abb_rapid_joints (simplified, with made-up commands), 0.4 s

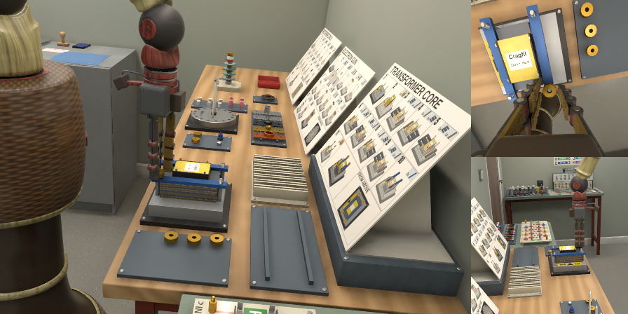R joints 52 13 37 106 0 25 -17, 313 -359 101, -1 1 -100, -57 -82 0, 32. Torso joints 303. Base. Camera 113 -1156 498, 39 83 -41, 92 -39 9
MoveAbsJ [51.9,12.5,36.7,106.0,0.0,25.1,-17.4], v10, fine, tool0;
g_MoveTo 32.4;
Set_torso [302.6];
Set_base [0.0,0.0,0.0];

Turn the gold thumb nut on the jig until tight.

MoveAbsJ [51.7,12.0,36.3,106.2,-0.6,25.9,-26.1], v20, fine, tool0;
Set_base [0.1,0.1,0.0];
